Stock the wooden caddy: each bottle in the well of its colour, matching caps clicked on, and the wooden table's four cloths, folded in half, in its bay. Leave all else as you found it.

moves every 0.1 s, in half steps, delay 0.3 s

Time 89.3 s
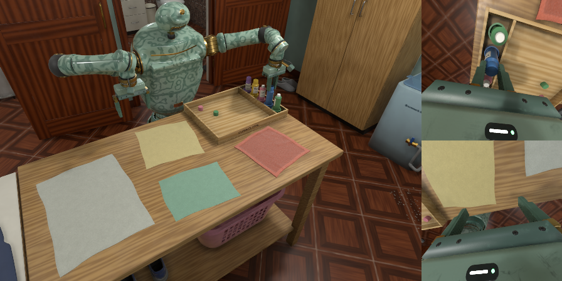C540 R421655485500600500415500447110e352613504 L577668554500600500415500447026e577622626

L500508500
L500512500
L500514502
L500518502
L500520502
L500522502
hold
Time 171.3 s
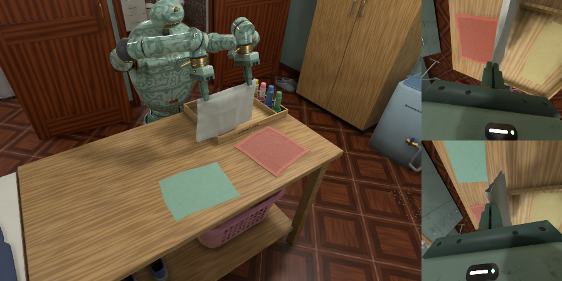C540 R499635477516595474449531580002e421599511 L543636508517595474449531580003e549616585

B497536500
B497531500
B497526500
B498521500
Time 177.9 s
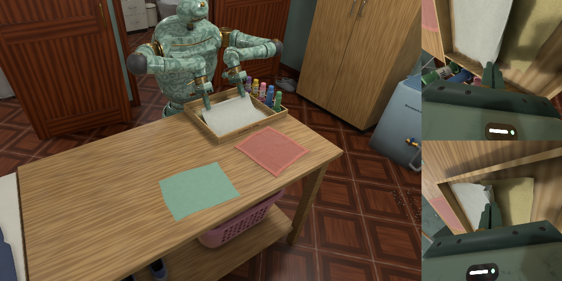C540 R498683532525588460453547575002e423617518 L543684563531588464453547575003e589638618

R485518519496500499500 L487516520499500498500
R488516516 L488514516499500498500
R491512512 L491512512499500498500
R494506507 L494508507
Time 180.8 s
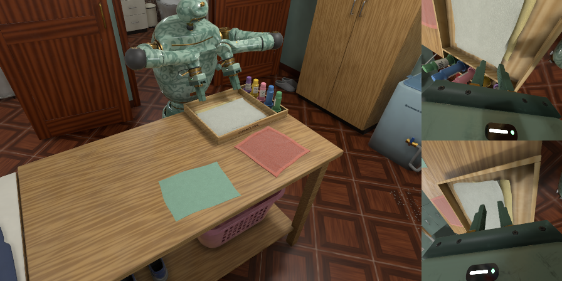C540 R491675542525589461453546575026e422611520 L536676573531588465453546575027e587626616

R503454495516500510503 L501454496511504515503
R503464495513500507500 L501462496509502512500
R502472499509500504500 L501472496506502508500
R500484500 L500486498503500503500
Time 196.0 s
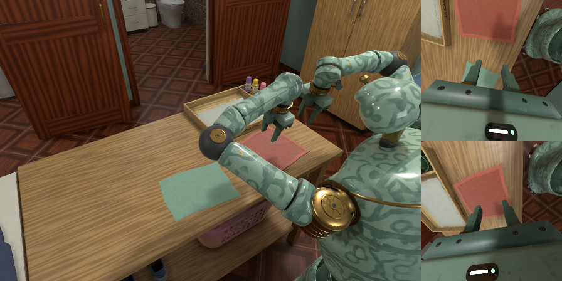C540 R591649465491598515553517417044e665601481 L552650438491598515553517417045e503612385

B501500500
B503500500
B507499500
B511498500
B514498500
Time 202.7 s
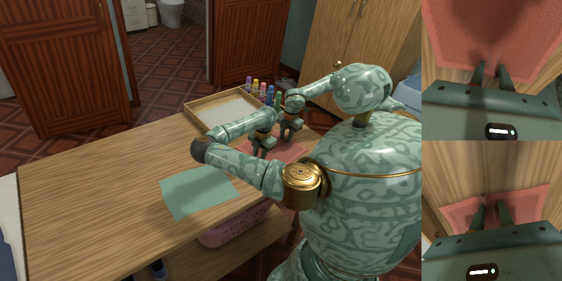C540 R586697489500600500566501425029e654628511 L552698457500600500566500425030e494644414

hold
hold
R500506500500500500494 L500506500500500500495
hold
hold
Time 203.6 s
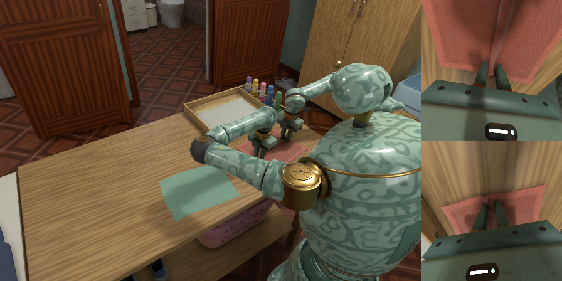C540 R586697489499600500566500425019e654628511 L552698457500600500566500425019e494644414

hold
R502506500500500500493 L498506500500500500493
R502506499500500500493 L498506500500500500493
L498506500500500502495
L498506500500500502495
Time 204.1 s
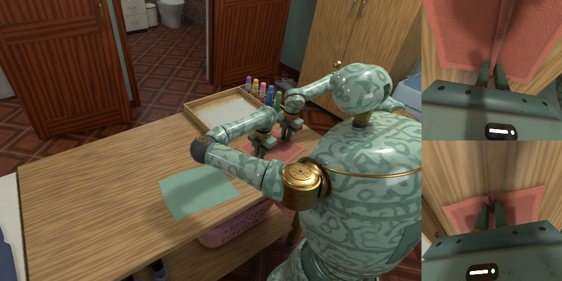C540 R586697489500600500566500425014e654628511 L552698457500600500566500425015e494644414

hold
hold
hold
hold
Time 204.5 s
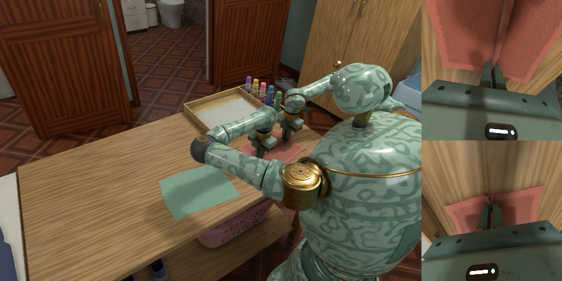C540 R586697489499600501566501425007e654628511 L552698457500600500566500425006e494644414

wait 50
R502488500 L500488500
R502468500 L500470498e500484502
R500452500 L500452498
R500446498 L500446498
R500448500 L498448500
R500452502500502500500 L497450503502502500500
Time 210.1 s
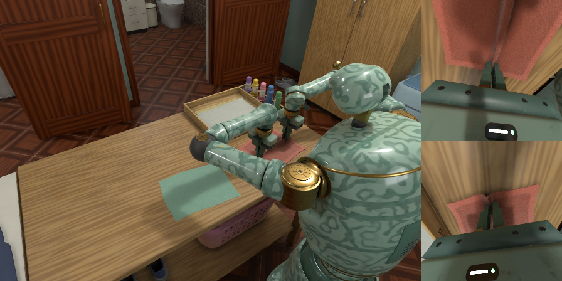C540 R586693489500600500566500425007e655626511 L552694457500600500566500425005e494643414

R497454505503502503500 L494452507503502503500
R494452507505504503500 L491452510503504503500
R492452508505504503500 L489452514505504505500
R491452510507504504500 L486452515507504506500
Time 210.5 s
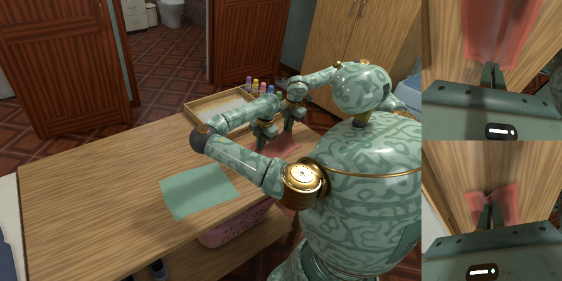C540 R586682490499600501565501424007e656620509 L552683458499600501565501424005e494634414

R491454510507506506500 L484454515507506506500
R491454510507506506500 L484454517507506506500
R491458510507506506500 L486458517507506506500e502482499
R489462512509506506500 L486462517507506506500
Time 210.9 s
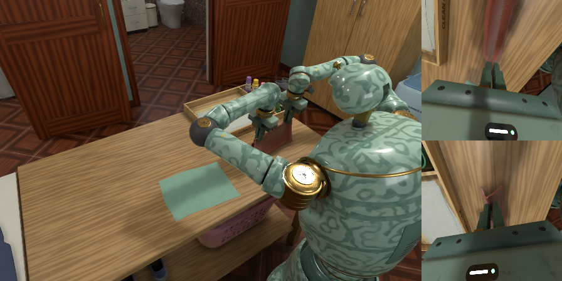C540 R584671492496600505563507422007e656614508 L549672461496600505563507422005e495626414

R491468510507504504500 L486466515507506506500
R494470509505504503500 L487468513507504506500
R494476507505504503500 L489476510505502505500
R495482505 L494482507503502503500
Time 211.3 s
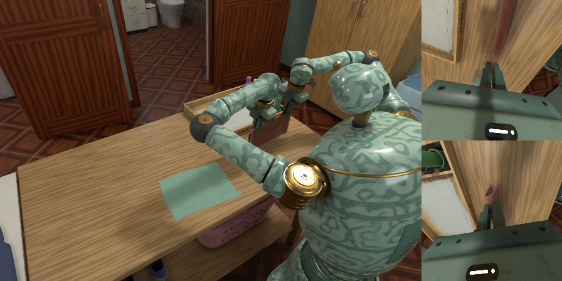C540 R582663494492599511559514420007e657610506 L546664465493599511559513420005e495622413

R498490501501502502500 L497490503
hold
R502498500502500500500
hold
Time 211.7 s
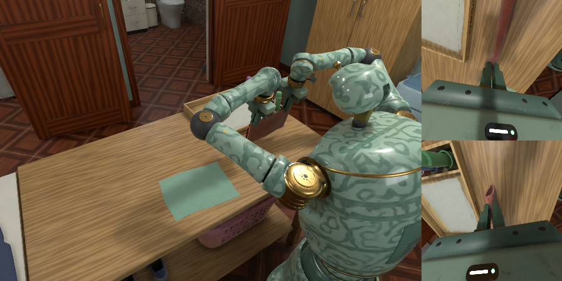C540 R580658496490599514557517420007e656607505 L544659467490599514557517420005e496619413

hold
hold
hold
L499500498
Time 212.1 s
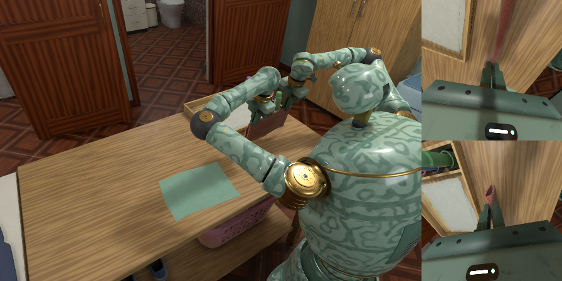C540 R580658496490598514557517420007e657606505 L544659467490599514557517420005e496618413

R500500498
hold
hold
hold
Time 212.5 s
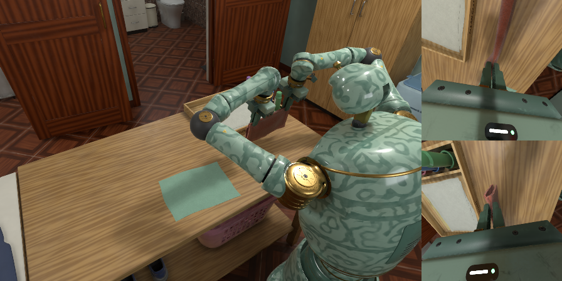C540 R580658496490598514557517420007e657606505 L544659467490599514557517420005e496619412

hold
hold
hold
hold
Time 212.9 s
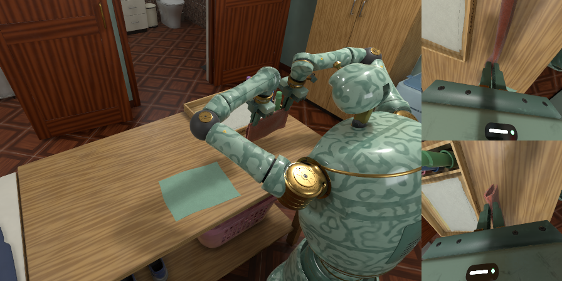C540 R580658495490598514557517420007e657607505 L544659467490599514557517420005e496619412

hold
hold
hold
R493498513503500503500 L491498512503502503500
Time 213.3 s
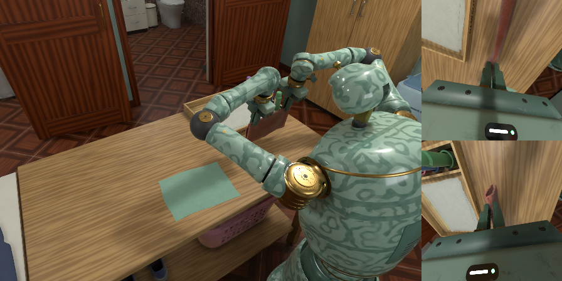C540 R580658496490598514557517420007e657607505 L544659467490599514557517420005e496619412

R483496527507502504500 L481496528509502506500
R474496539511502507500 L472496541510502509500
R470494548514502509500 L466494549512502509500
R466494556516504510500 L462492557516504510500e503528513
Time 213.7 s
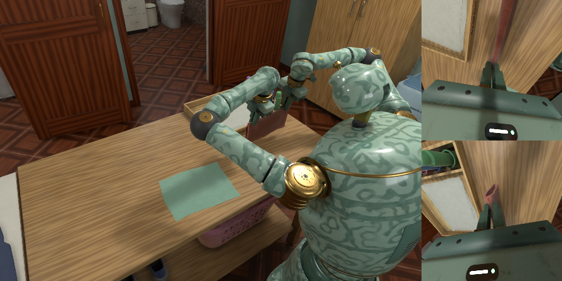C540 R579658497489598516556519420007e657607505 L542659469489598516556519420005e496619413

R462494559516504510500 L457492562518504512500e505532515
R456494564518504512500 L451494567520502513500e505534515
R458494566520504513500 L453494569520502513500e507536516
R460494567520502511500 L453494569520502513500
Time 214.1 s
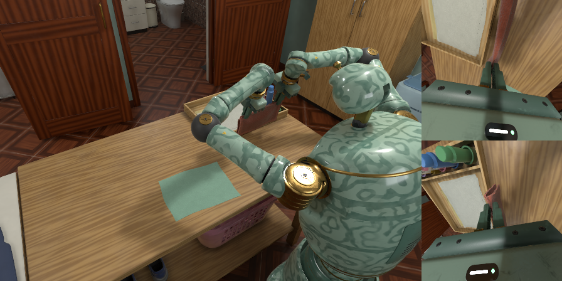C540 R572657508483595525553530421007e654607505 L535658480484595525553530421005e496623415

R460494565518502510500 L453492567518502512500
R461496561516502510500 L457494562516502512500
R464498557516502510500 L460498556516502512500
R467498554514500509500 L465498553516502510500
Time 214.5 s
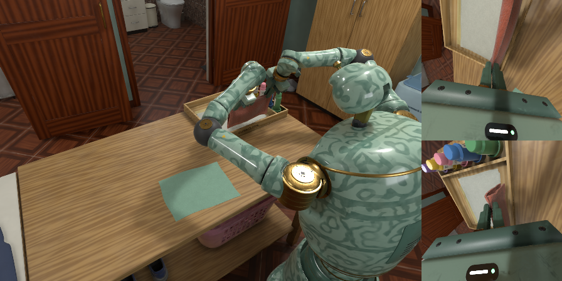C540 R563656522476590537548544425007e649608505 L525657495477590537549544425005e498630418

R469500554514500509500 L465500551514500509500
R468502556515500508500 L465502553512500509500
R466504556513500507500 L462502555512500509500
R466506556513500507500 L462504555515500508500
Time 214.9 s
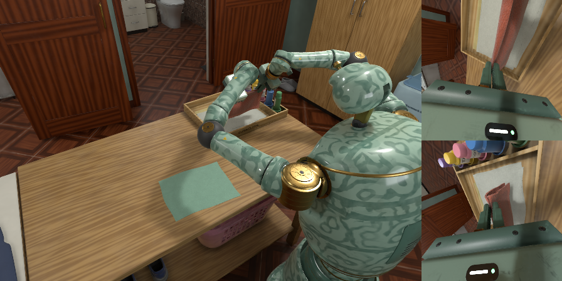C540 R555656534471584546545554429007e644611505 L517657508471584546545555429005e500635422

R469506554513500507500 L465506553515500508500
R471508553513502507500 L468506550512500509500
R472510549511502507500 L469508544510498509500
R476512542509500506500 L474510539509498506500
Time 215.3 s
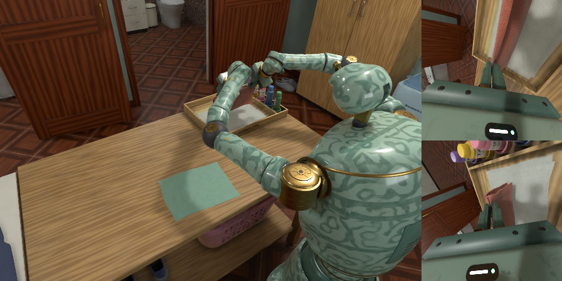C540 R547657545467578553542563434007e639615505 L509658519467578553542562434005e504639426

R481514537509500506500 L476512533509500506500
R485514527507500504500 L482514525
R492516517 L489516514503500503500
R498518508 L495518505
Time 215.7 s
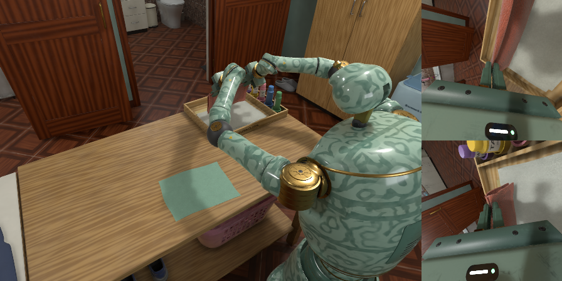C540 R541659555463573558539568438007e633620504 L504660529464573558539568438005e508640429

R502522500 L499520498
R506524493 L502522492
R509524490 L505524489
R511524486 L508524485500500500500
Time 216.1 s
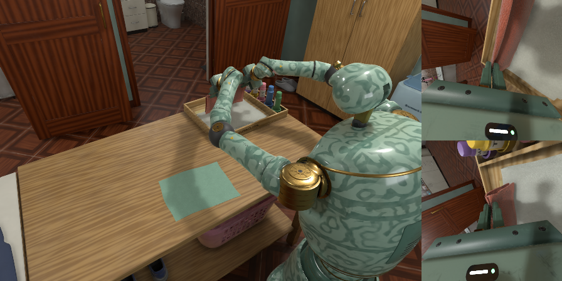C540 R540663558462571559538570440007e630624504 L502665532463571559538570440005e510642430

R514524485499500498500 L508524483498500500500
R514524483497500497500 L508522481496500499500
R512522482497502497500 L509520479497498497500
R515522479497502497500 L511520478497498497500
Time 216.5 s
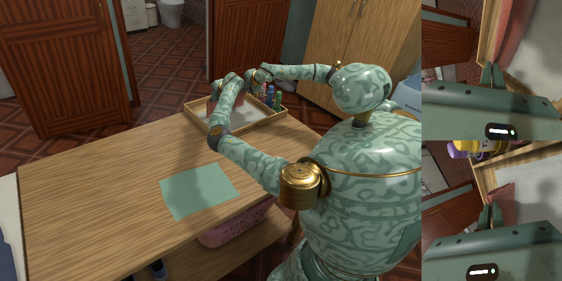C540 R541669556462571559538570440007e632625505 L503670530463571559538570439005e508646428

R518522477495500497500 L512520476497500497500
R518520475495500497500 L514520475495500497500
R518520475495500497500 L515520473493500496500
R518520475493502496500 L515520473492500498500
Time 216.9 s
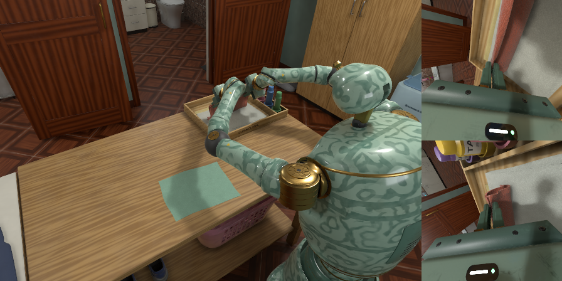C540 R543674552464574557539568438007e634626506 L506675526464574557539568438005e506649426

R518520475493502496500 L514518475494500499500
R518518475495500495500 L514518475495498497500
R519518474495500495500 L515518473495500497500
R519518474493500496500 L515518473493500496500
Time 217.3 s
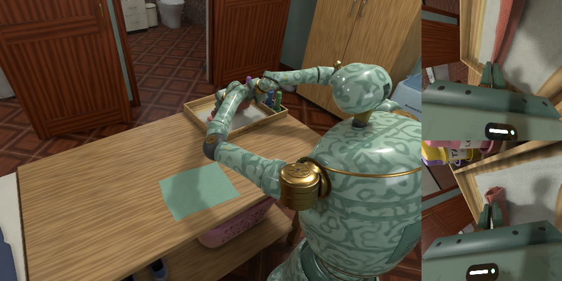C540 R546678547466577554541564435007e637627507 L509679521466577554540564435005e505651424

R519518474493500496500 L515518473493500496500
R519518474495502495500 L514516475495500497500
R518516475495502495500 L514516475495500497500
R515512481495500497500 L511512478495498497500
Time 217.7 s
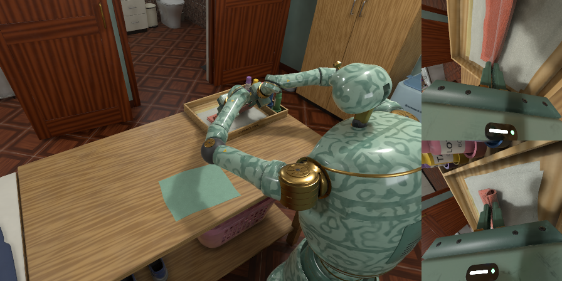C540 R550682542467580550543560432007e639627508 L512683515468580551542560432005e503654422

R511508486 L508508485
R508504494 L504504491498500500500
L501500494498500500500
R502500499
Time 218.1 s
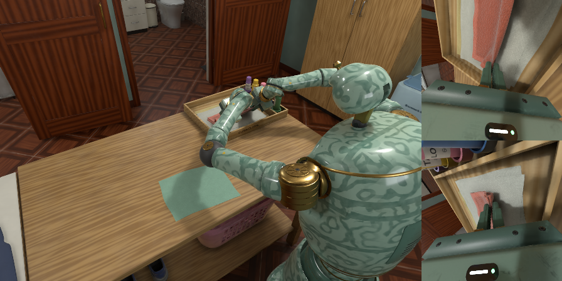C540 R553685537469582548544557430007e641628509 L515686511470582548544557430005e502655420

hold
R502500499499502498500
R506502493 L501500494498500500500
R509504490497500497500 L505504489
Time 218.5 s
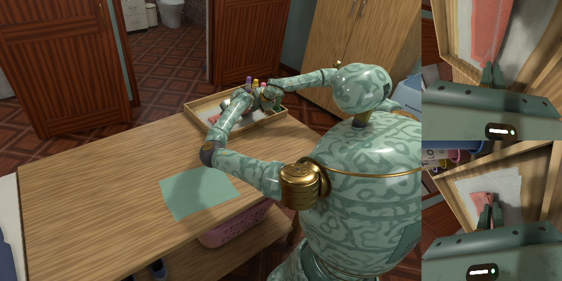C540 R553686537469582548544557430007e642628509 L515687510470583547544556430005e502656420

R512508484497500497500 L508508483496500499500
R515510481495500497500 L511510480495500497500
R515512479495500497500 L511510478495500497500
R515510481495500497500 L511510480495500497500
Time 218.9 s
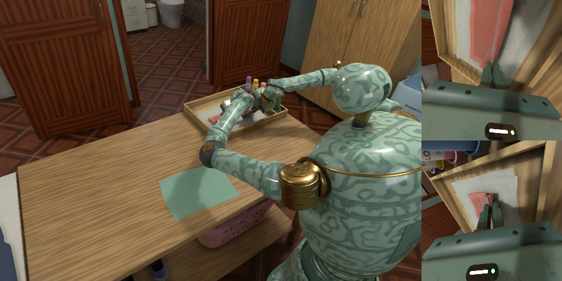C540 R554686535471584546545555429007e642628509 L516688509471583547544555429005e501656420

R512510484 L510510482495500497500
R509508488497502497500 L507506487
R506504491 L504502493
hold
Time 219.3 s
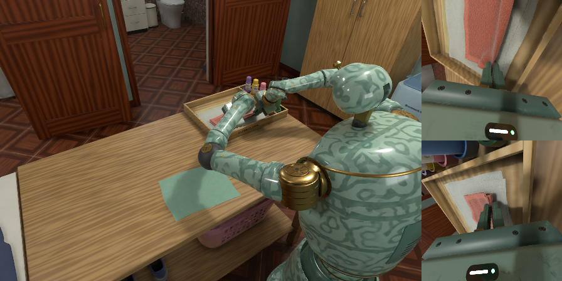C540 R556689531472586543546552428007e643628509 L519690505473586544545551427005e501657418

hold
hold
R502498500500500500513 L499500498498500500515
hold
L500498498
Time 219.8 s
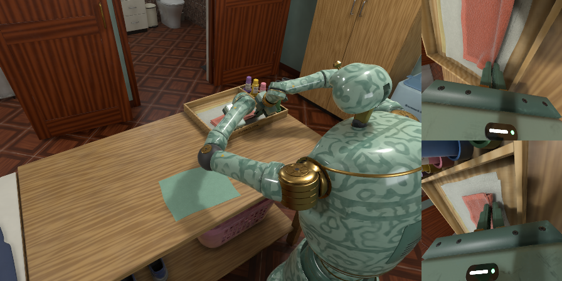C540 R557690530473586543546550427007e644628509 L519691504474586543546550427005e500657418

hold
hold
hold
hold
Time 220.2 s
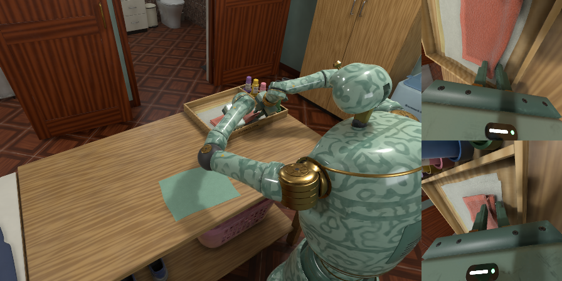C540 R557690530473586543546550427020e644628509 L519691504474587542546550426020e500657418

R504486493 L505484495
R507472489 L509470490
R509458486 L509460486
R510456484 L508456483
R508458483497500497500 L508456483498500500500
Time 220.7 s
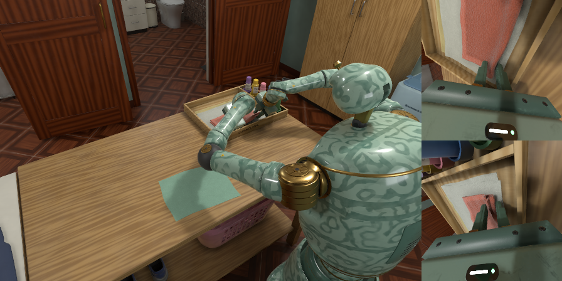C540 R558689530473586542546550427020e644628509 L519690503474587542546550426020e500656418

R508460483495500497505 L508458483497500497505
R506456483493500494500 L508458483493500494500
R507456481489500493508 L507456481489500493508
R505456479486500491500 L505456479485500492500
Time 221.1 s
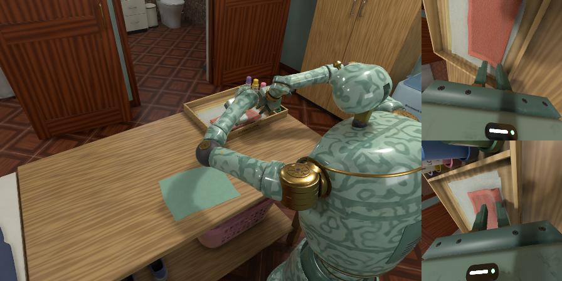C540 R559680527474587542546549426020e646622509 L521681500474587542546549426020e499651418

R505458477484500490505 L505458477484500490505
R504460476482500490500 L505460477482500490500
R503460478484500490504 L503462478482500490504
R503466480486500491500 L504466482484500490500
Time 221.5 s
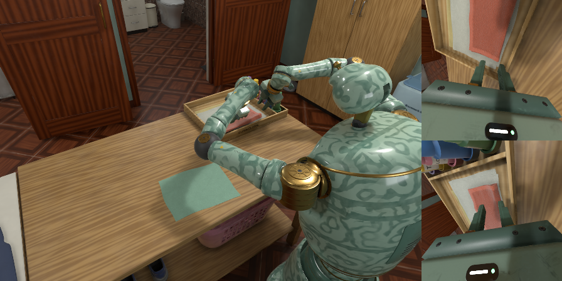C540 R561671523478591535548542423029e646616507 L522672496478591535548542423030e498643418

R502470482486500491500 L504470482488500491500
R503476486487500493500 L504474484489500493500
R502480490491500496500 L501480488491500494500
R501490494
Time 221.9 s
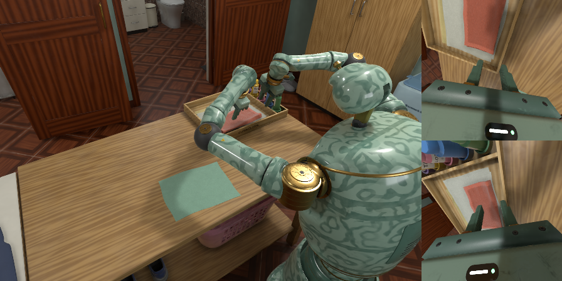C540 R561663518485596524551528419038e643611505 L523665492485596524551528418039e498634419

R500496498500500500503 L500496498498500500503
hold
hold
hold
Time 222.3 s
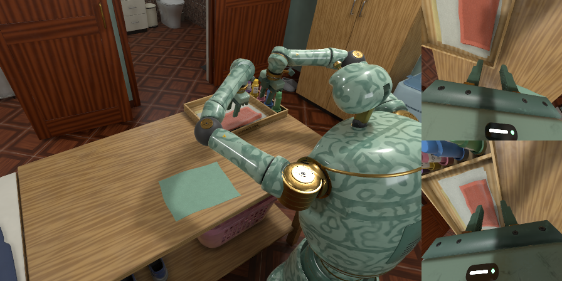C540 R562659516489598517552521417038e641609504 L523661490489598518552521417039e498630419

hold
B500502500
B499509500
B498519500
B498530500
